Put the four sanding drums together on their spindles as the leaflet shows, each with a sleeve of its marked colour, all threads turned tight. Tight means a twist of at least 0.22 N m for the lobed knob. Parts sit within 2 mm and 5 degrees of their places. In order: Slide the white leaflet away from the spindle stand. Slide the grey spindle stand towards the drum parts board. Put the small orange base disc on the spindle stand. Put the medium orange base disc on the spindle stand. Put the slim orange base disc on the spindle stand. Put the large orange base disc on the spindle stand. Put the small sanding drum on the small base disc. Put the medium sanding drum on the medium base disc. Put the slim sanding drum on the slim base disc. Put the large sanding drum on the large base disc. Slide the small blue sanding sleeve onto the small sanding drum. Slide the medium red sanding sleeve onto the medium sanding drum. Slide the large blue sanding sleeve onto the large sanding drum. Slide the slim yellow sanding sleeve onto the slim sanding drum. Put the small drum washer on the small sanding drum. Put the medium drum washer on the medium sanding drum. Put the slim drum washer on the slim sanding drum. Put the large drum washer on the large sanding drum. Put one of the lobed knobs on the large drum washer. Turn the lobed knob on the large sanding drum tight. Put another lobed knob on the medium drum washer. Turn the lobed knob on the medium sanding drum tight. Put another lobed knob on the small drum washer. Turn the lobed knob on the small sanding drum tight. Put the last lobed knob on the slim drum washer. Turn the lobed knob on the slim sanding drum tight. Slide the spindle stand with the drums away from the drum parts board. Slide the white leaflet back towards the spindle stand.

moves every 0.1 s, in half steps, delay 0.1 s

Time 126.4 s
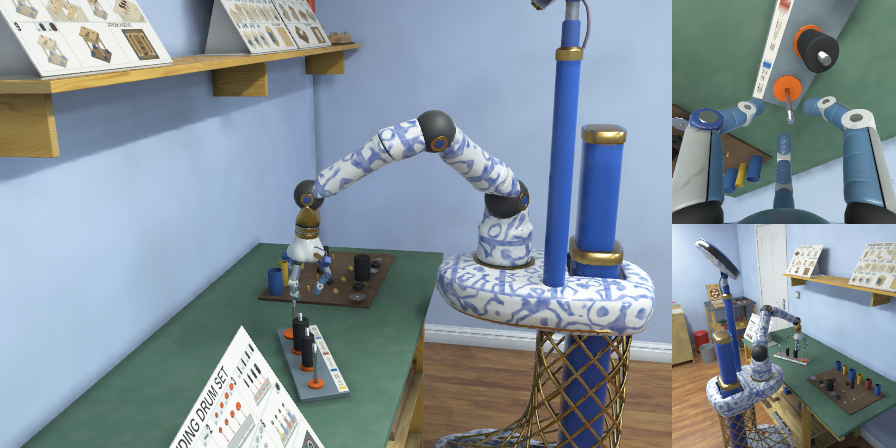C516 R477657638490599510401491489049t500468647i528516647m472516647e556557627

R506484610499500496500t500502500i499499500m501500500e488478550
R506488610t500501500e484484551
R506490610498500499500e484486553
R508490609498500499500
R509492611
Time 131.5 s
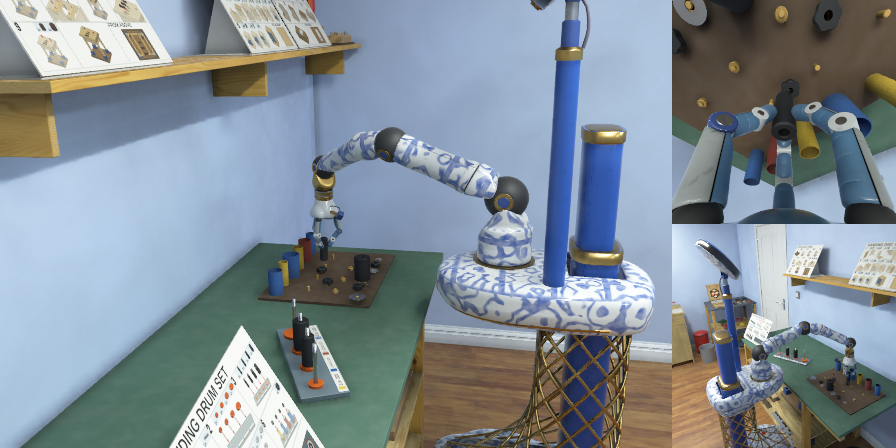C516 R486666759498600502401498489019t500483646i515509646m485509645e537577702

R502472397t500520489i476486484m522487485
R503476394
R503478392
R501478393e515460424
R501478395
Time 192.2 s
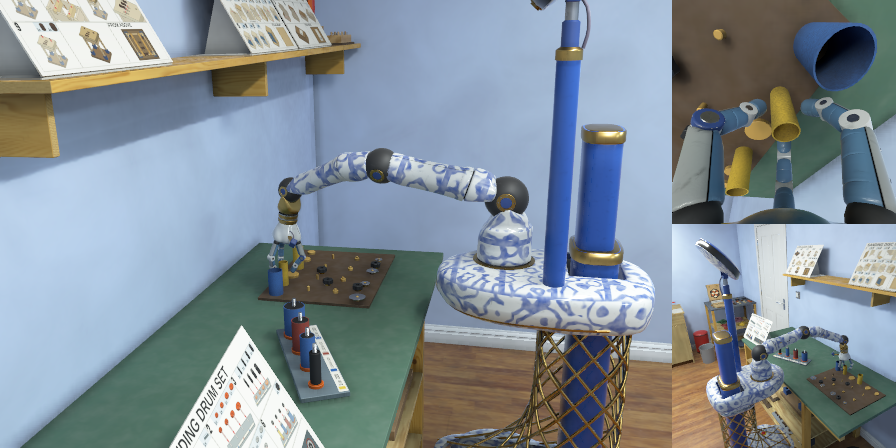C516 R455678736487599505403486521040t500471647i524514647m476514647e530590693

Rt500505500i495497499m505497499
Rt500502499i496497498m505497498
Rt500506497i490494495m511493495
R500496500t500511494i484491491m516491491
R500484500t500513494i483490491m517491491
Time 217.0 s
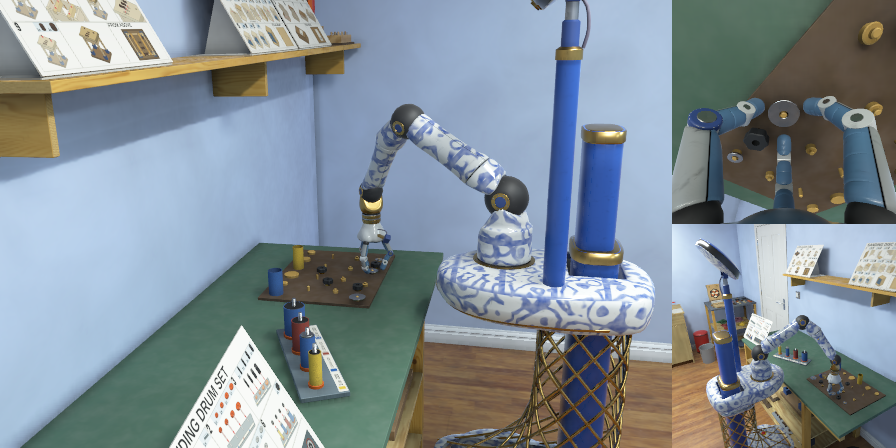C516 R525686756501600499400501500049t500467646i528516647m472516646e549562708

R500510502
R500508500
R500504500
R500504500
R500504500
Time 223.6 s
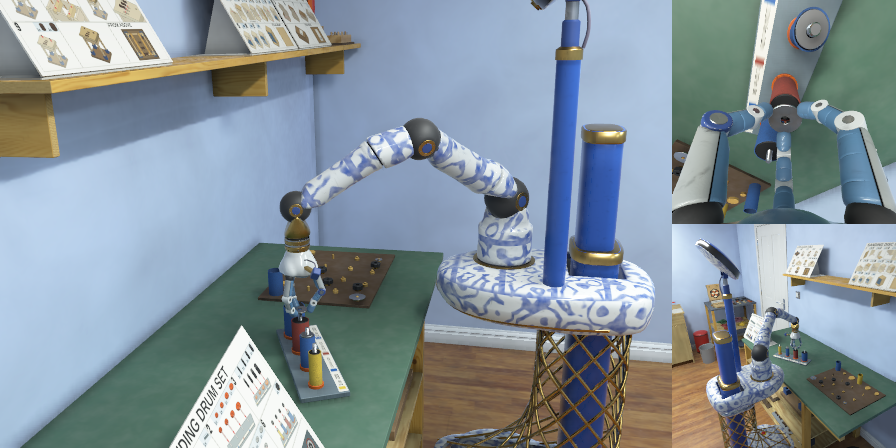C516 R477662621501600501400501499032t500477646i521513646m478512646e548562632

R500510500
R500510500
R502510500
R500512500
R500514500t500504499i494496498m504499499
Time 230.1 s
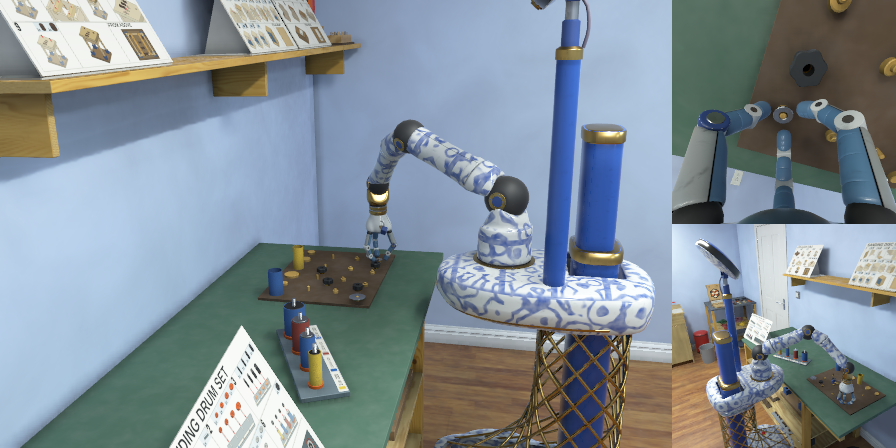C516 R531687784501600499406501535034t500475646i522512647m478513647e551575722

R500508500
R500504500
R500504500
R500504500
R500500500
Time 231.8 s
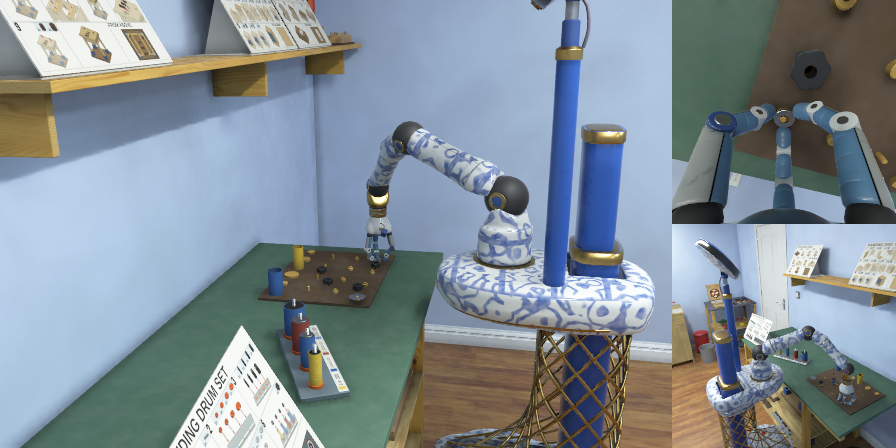C516 R531688784501600499406501534023t500481647i517510647m483509647e551576722

Rt500499500i499500500m505498500
R500500500t500502499i497498499m502499499
Rt500506497i493496496m506496496
R501492498i493496497m504497497
R500478498
R497468488i495497498m505497498
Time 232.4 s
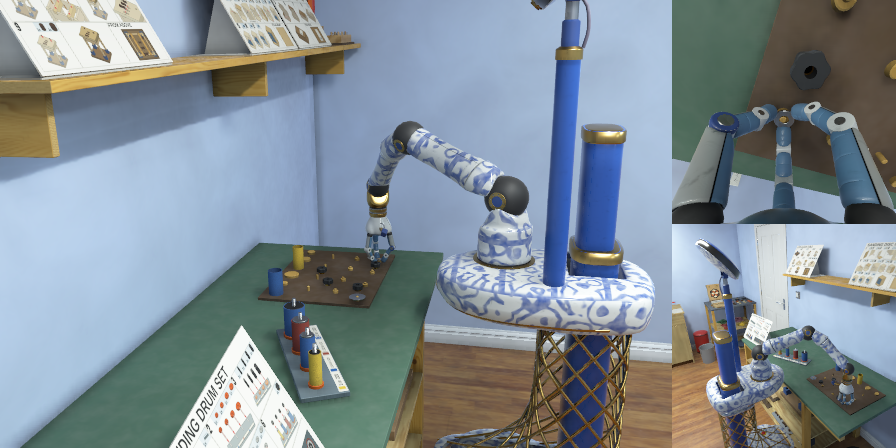C516 R531688784501600499406501534019t500483647i516509647m485508647e551575722

R495468472t500504499
R490468449
R484466426
R480468410
R480470400500500498500t500505498i494496497m507496497
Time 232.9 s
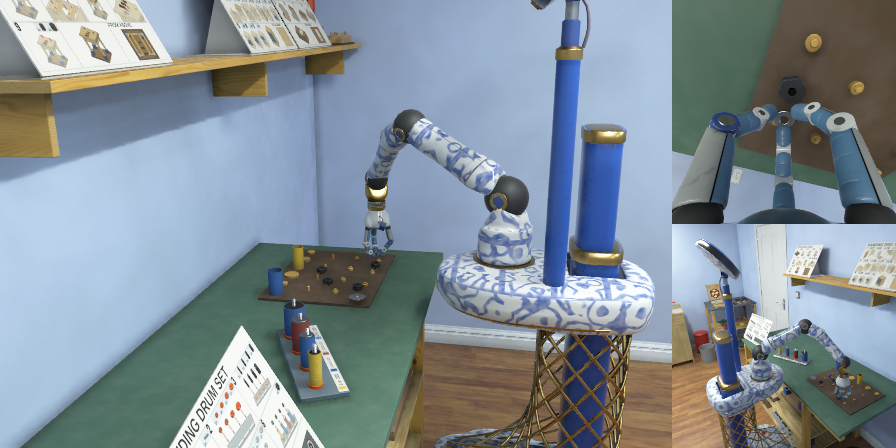C516 R529679773500600500406500534019t500483647i515509647m485508647e551565714

R479472396t500506497i493496496m508496496
R479472396e496456425
R476474395e498462424
R476476395
R478478394
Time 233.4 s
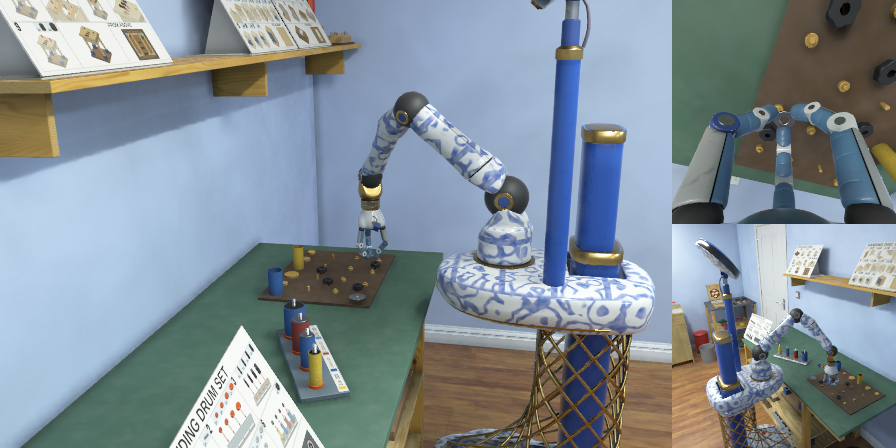C516 R523672746501600500406501534018t500483646i515508646m485509647e550552694

R479478396
R478480394t500505498i494497498m506495497
R478480394i493497497m507495496
R478480394i494497498m506496497
R476482395t500504499e517484436
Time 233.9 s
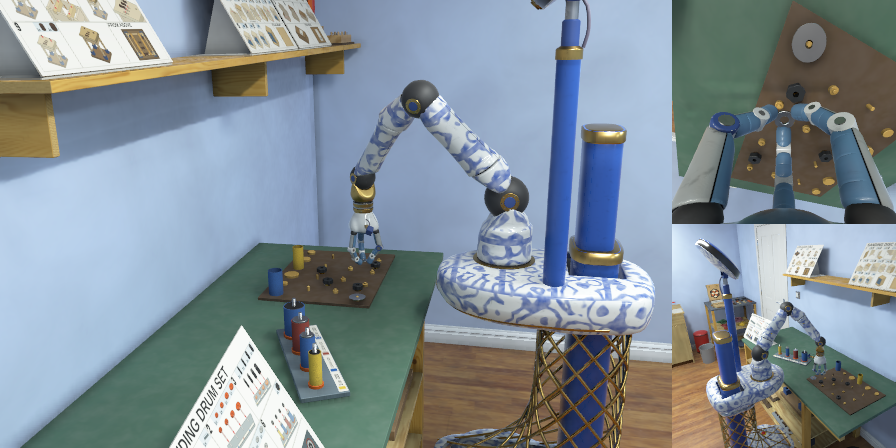C516 R517666718501600501406501534019t500483647i515509647m485508647e554544676

R476482395i495497498e517488436
R478482394
R478484394i495498498m505497498
R478484394
R478484394
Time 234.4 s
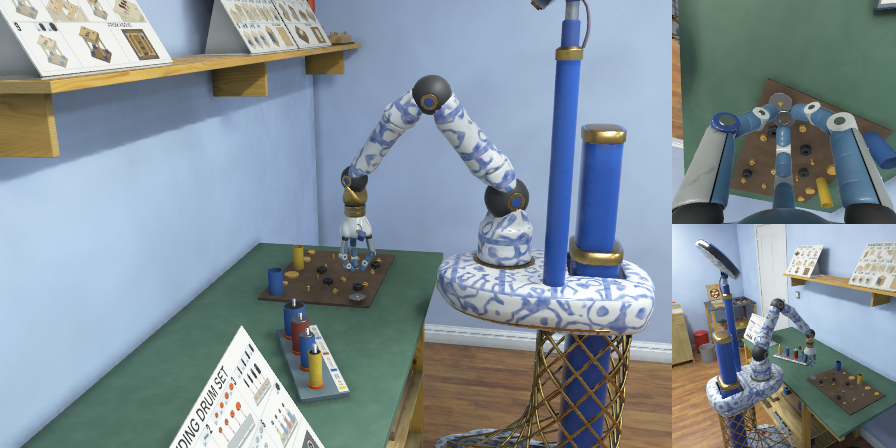C516 R511661690501600501406501534019t500483647i515509647m485508647e559540660

R478484394
R476486395
R478486394e512506450
R478486394e510510448
R478488394
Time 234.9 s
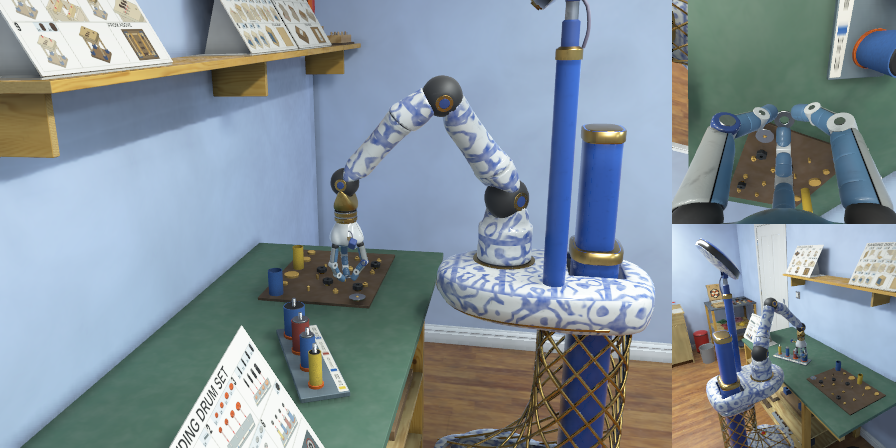C516 R505658665501600501406501534019t500483647i515509647m484508647e564540647

R478490394
R478490394
R478490394
R478492392t500505498i495497498m507496497
R478492392
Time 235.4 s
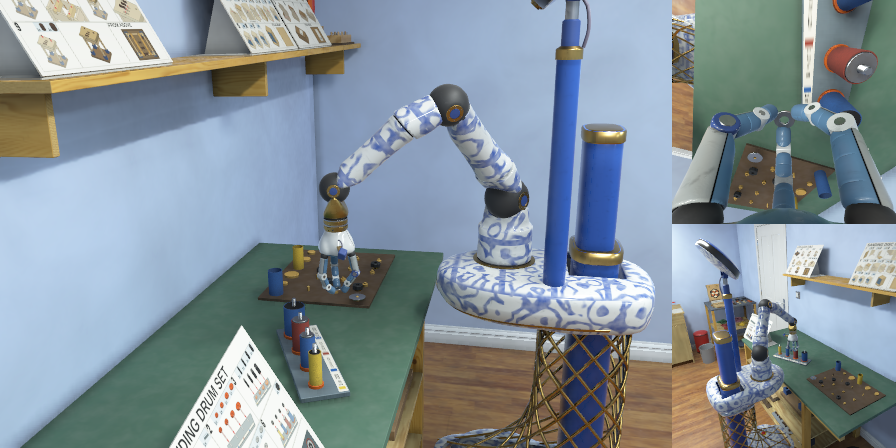C516 R499654633501600501406501534019t500483647i515509647m484508647e565544635

R476494395i495496497m507496496
R476496395t500506497i494496497m508495496e493540452
R478498392i493496497e493546452
R478502394
R477506397
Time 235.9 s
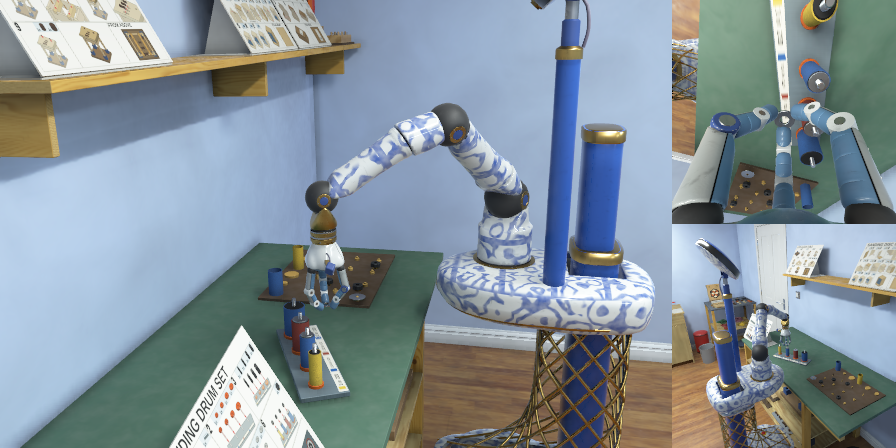C516 R493653607502600501406501534018t500483647i516508647m485508646e563555622

R479512404
R484518415
R487522439
R491526463
R494520483
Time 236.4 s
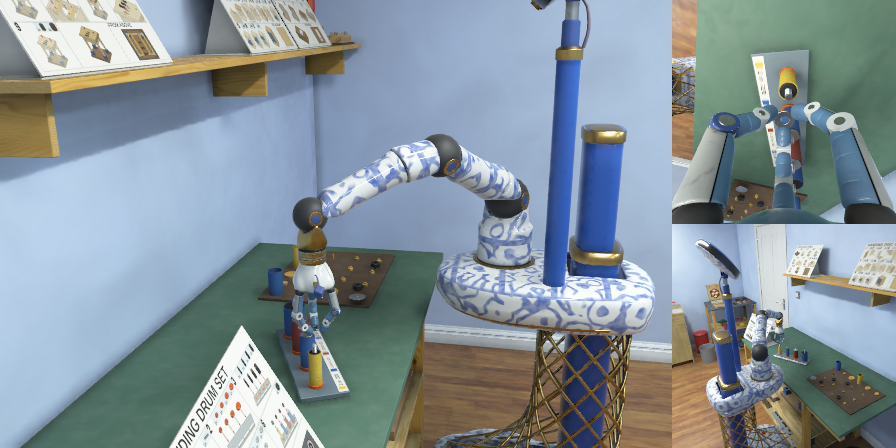C516 R488656582502600502406501534018t500483647i516508647m485508646e557570614

Rt500504498i495498498m505497497
hold
Rm506496497
hold
hold
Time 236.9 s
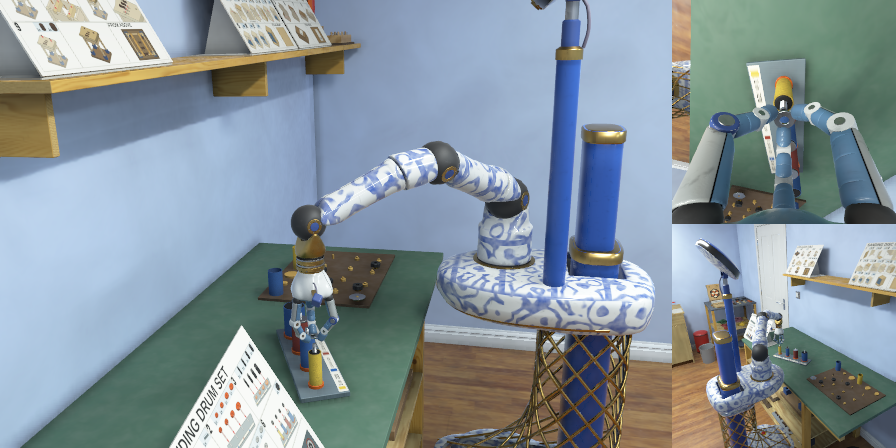C516 R487660579501600501406501534019t500483647i515509647m485508646e556573613

R502508500
R504516499498500500500
R502516500
R500512500
R500512500
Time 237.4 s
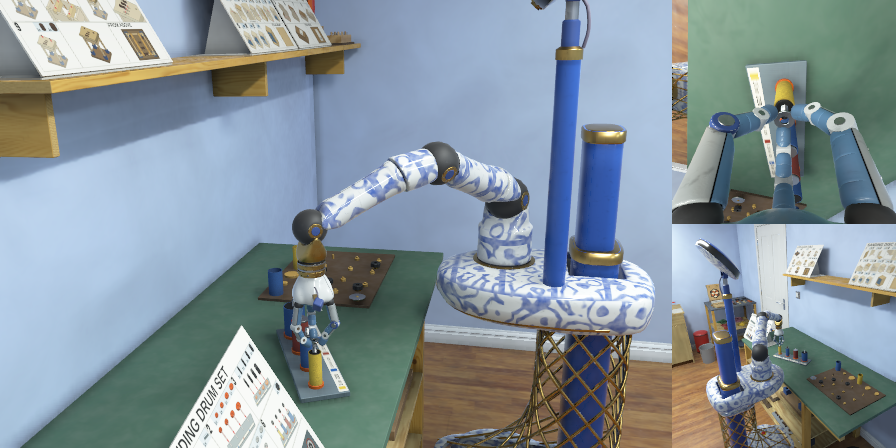C516 R487662579501600500406501534019t500483647i515509647m485508646e556573613

R500512500
R500510500
R500510500
R500512500
R500514500t500503499i497498499m505497498
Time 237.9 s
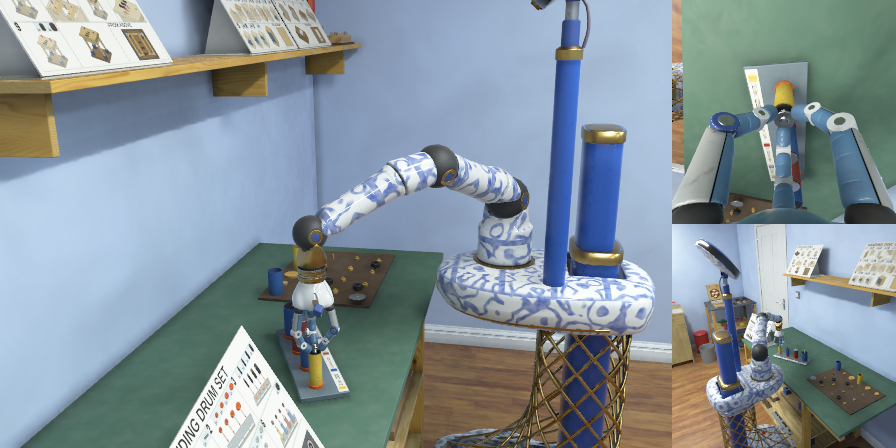C516 R487666579501600500406501534019t500483646i515509647m484508646e556574613

Rt500501500i499499500m502499500
Rt500499500i501500500m499500500
Rt500499500i501501500m499501500
Rt500498499i502501499m499501499
Rt500497500i502501500m498501500
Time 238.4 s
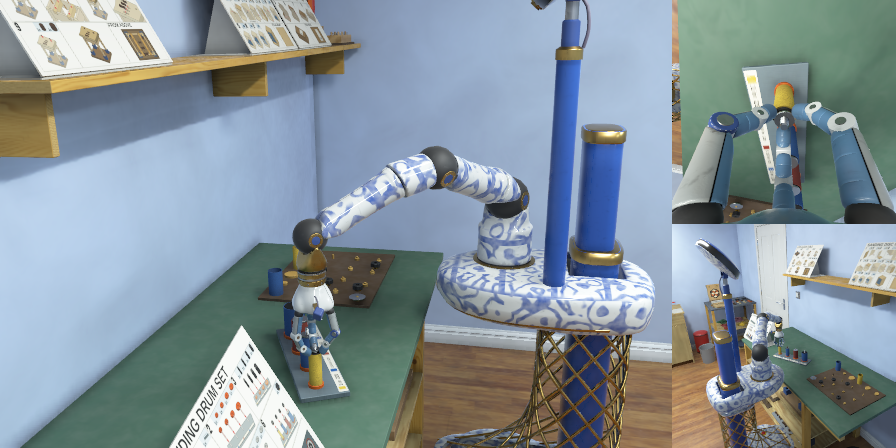C516 R487667579501600500406501534022t500482647i516509647m483509647e555575613

Rt500494500i505503500m495503500
hold
Rm498502500
R500492500
R500478500
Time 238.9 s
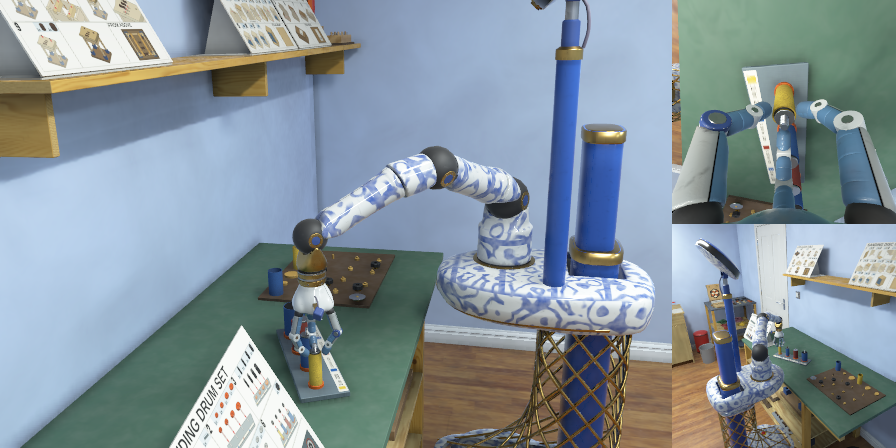C516 R487667579501600500406501534033t500476647i521512647m479512647e555575612

R502470508
R505470521
R508476541
R512482565500498500500e519452518
R517488586t500494500i504502500m495502500
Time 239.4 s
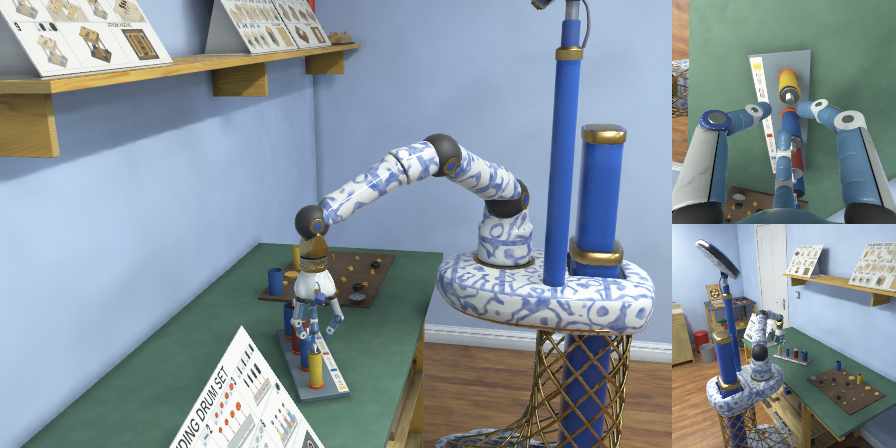C516 R488661585501600500406501534033t500476647i522513647m479512647e557569615

R520494598502498500500t500489500i509505500m491505500
R522500606502496500500t500488500i511506500m489506500
R520504608502494500500
R520508608
R520510606501496498500
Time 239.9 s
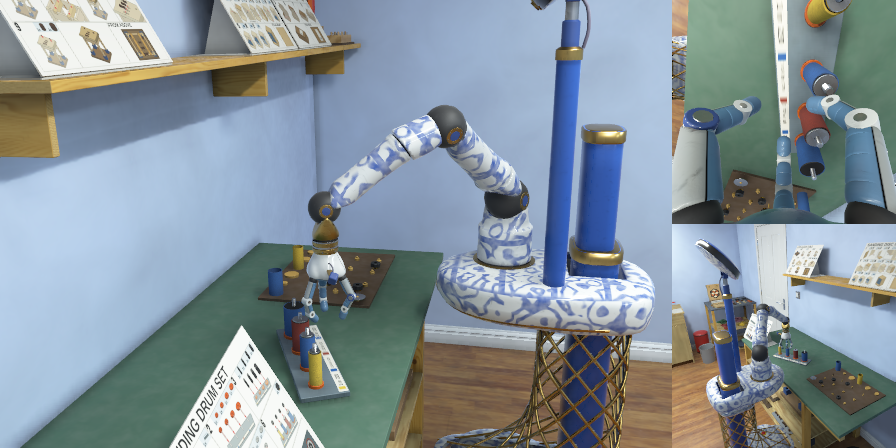C516 R494660612500600500405500530058t500463647i532518647m468518647e562554624

R522512606501494498500e499474537
R522512606
R520512606502496500500
R520514608502496500500
R520516606502494500500
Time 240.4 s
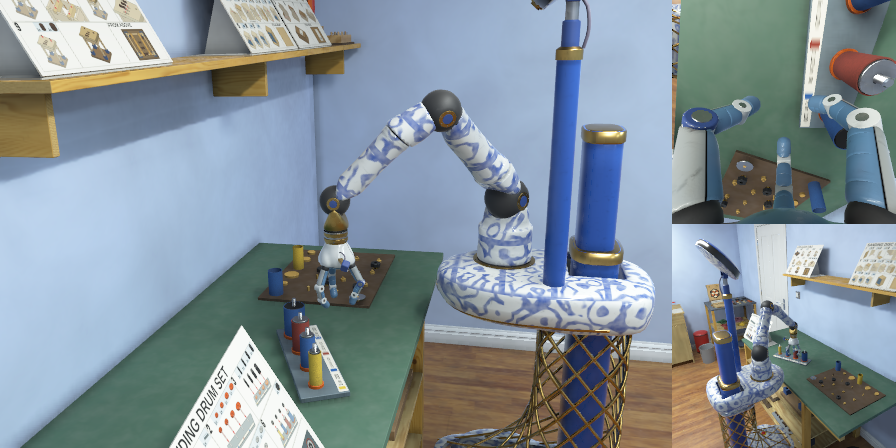C516 R499663640501600500403501526060t500462647i533519647m467519647e561547636

R522518606
R522520606502496500500
R519520604500496500500
R519520604500494500500
R519522604e477506549
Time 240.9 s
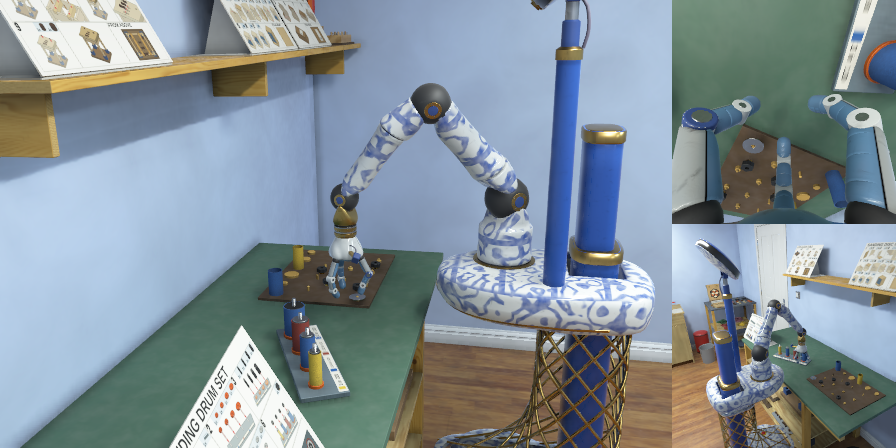C516 R505669668501600499402501522060t500462647i533519647m467519647e557544650

R521526604502496500500
R521530602502496500500
R519530596
R516530583
R511530561
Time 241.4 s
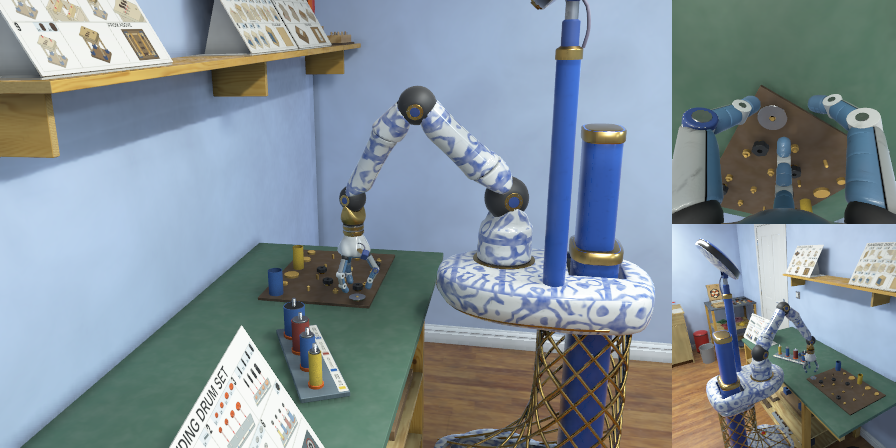C516 R511676695501600500402501519060t500462647i533519647m467519647e550547666

R508528539
R505520521
R502510508
hold
hold
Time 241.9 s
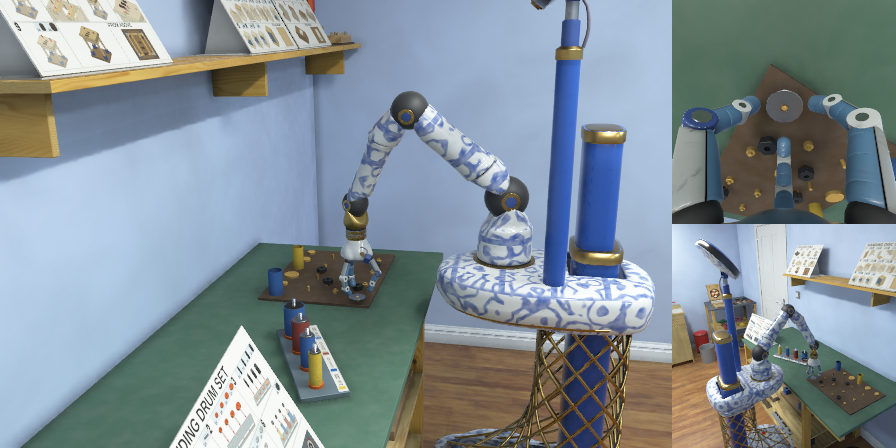C516 R512681702501600500402501519060t500462647i533519647m467519647e547551673

hold
R500504500
R500508500
R500512500500498500500
R500512500
R500512500
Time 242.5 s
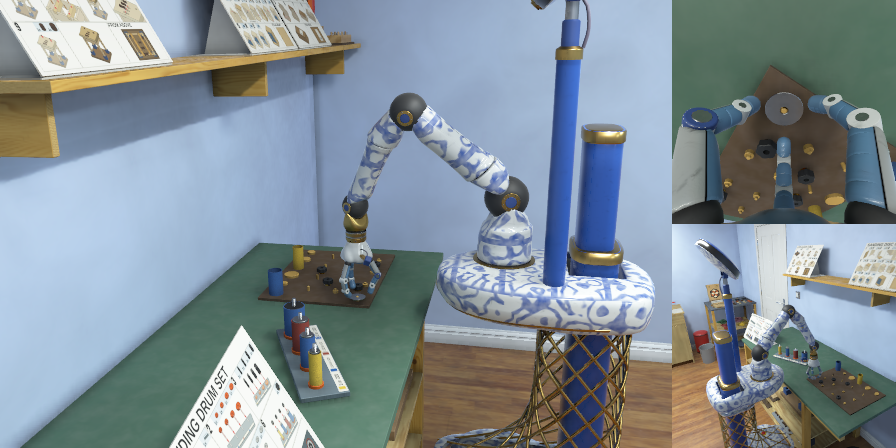C516 R512683702501600500402501518060t500462647i533519647m467519647e546552674

R500510500
R500510500
R500510500
R500512500
R500512500
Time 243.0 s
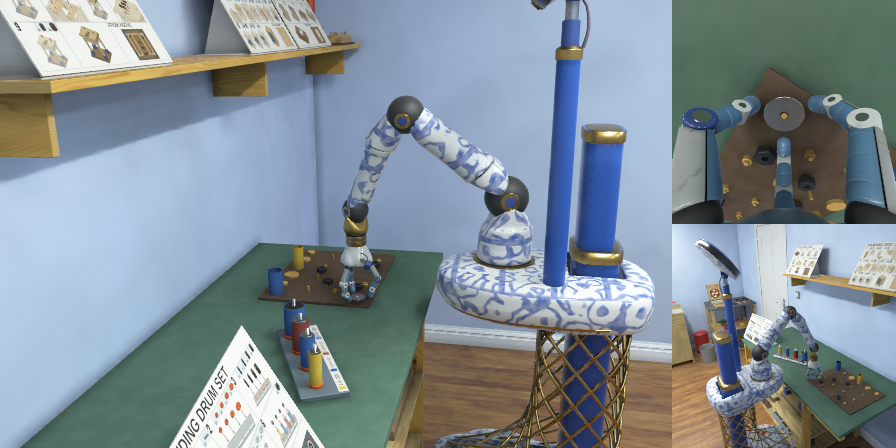C516 R512686702501600500402501518060t500462647i533519647m467519647e544553675

R500508500
R498504500
R500504500
R500504500
R500500500
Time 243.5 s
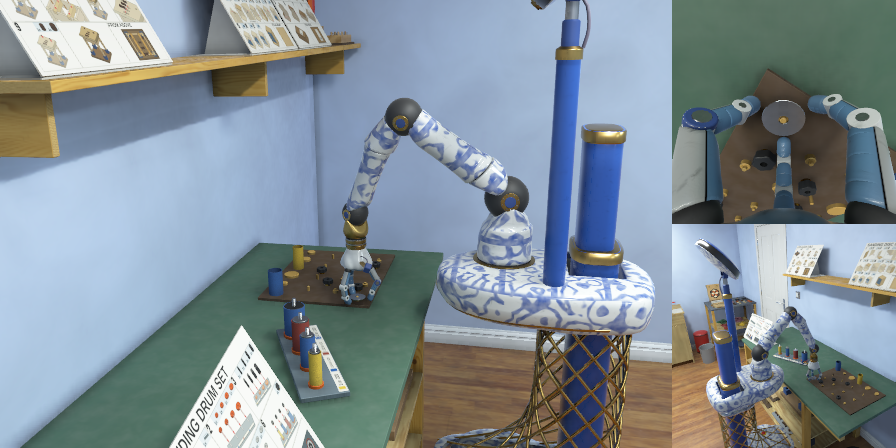C516 R512688702501600500402501518060t500462647i533519647m467519647e543555675

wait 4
Ri499500500
Rt500501500i498499500m501499500
Rt500505500i495497500m505498500
R500498500
Rt500505500i495497500m505498500
Rt500505500i495497500m504497500
Rt500505500i495497500m504497500
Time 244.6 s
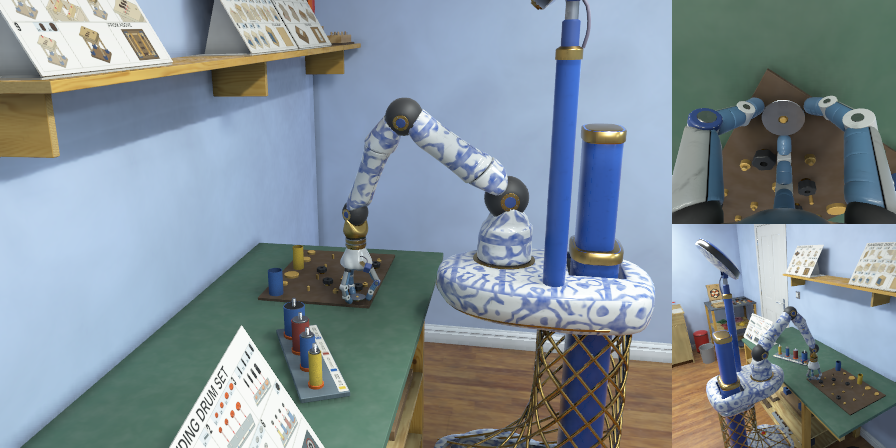C516 R512688702501600500402501518050t500467647i529516647m472517647e543555675

Rt500505500i495497500m504497500
Rt500502499i498499499m502499499
Rt500505498i494496497m506496497
Rt500506498i492496497m508496497
R500490500t500506498
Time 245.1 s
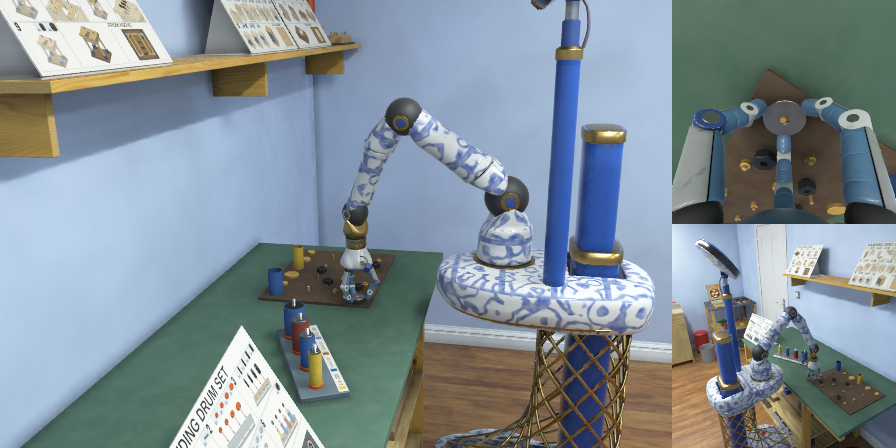C516 R512688702501600500402501518044t500470647i526515647m474515647e543555675

R500474500m507497498
R496456493
R490444484i493495497
R478436468
R465434451
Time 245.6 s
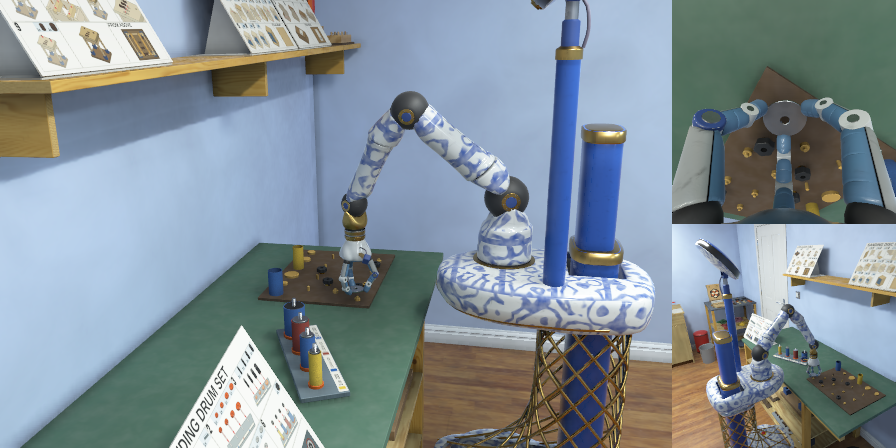C516 R511680701501600500402501518043t500471646i525515647m474515646e547550672

R456438437
R452446429
R449454424
R448460422
R446466421
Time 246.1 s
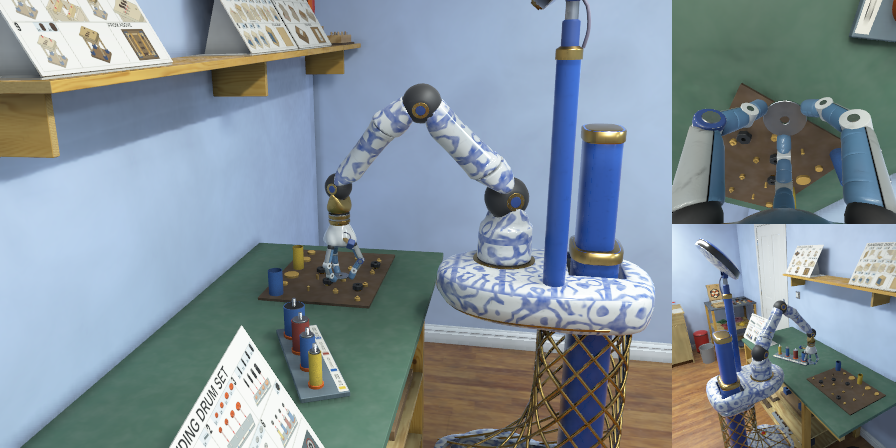C516 R501665686501600500402501518043t500471646i525514646m474515646e553545660

R446470421e493516456
R443476417
R443480417
R443484419
R445490419
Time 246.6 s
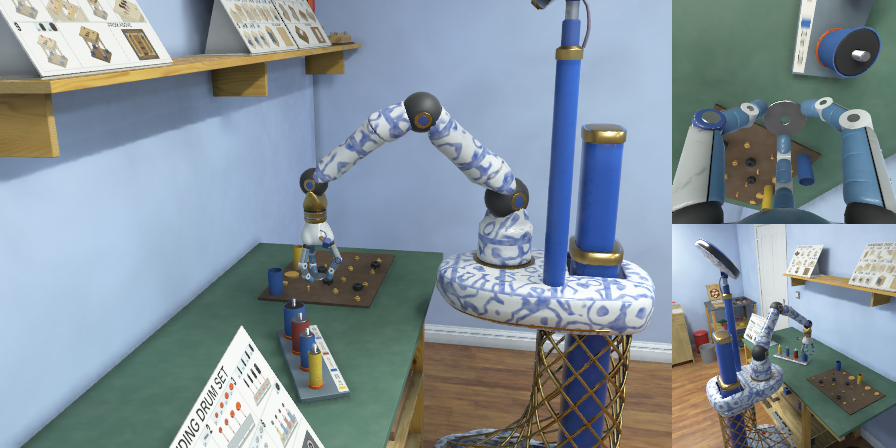C516 R484657663502600501402501518043t500471646i525514646m474515646e551550649

R449498426
R456506437
R468514454
R483520473
R493516487
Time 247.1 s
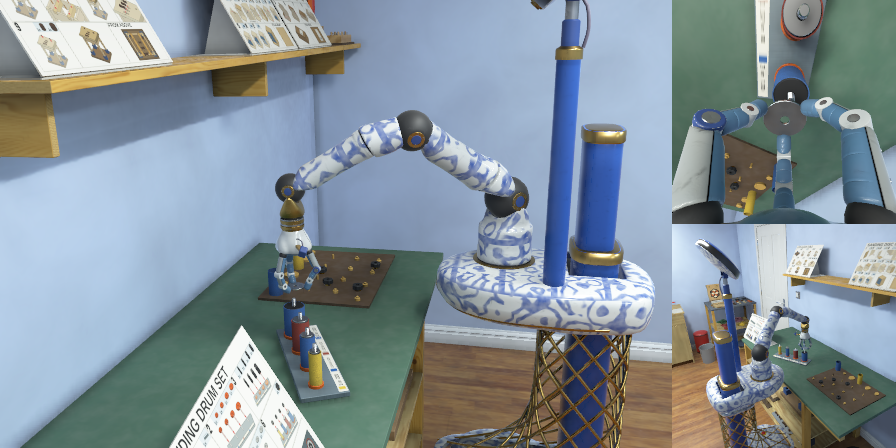C516 R472657646502600501402502518043t500471646i525514646m474515646e545560642

R497506497
hold
R500500502
hold
hold
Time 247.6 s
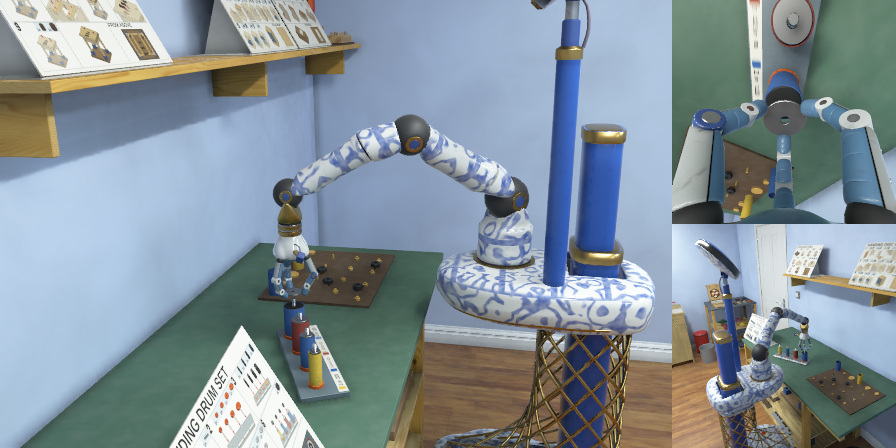C516 R471660643501600501402501518043t500471646i525514646m474515646e544561642

R502506500
R502514500
R502518500
R502514500
R502510500
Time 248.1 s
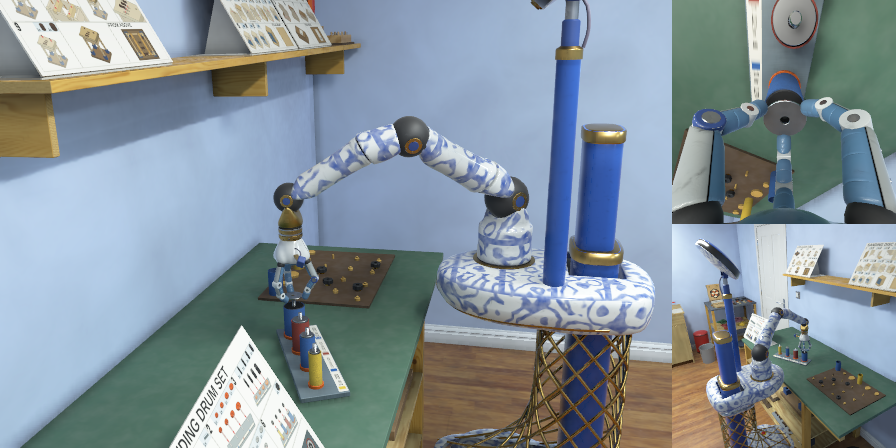C516 R471663643501600501402501518043t500471646i525514646m474515646e543562641

R500510500
R500510500
R500512500i493496498m508498498
R500512500
R500514500t500504499i495497499m506498499
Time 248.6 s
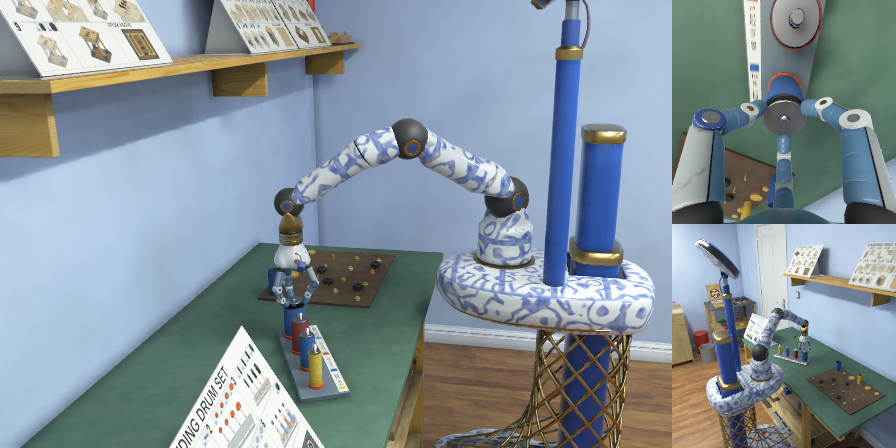C516 R471666643501600501402501518043t500471646i526515646m475515646e543564641

R500508500500498500500t500501500i498499500m501499500
Rt500499500i500500499m499499500
Rt500499500i501500500m499500500
Rt500498500i501501500m498501500
Rt500498500i502501500
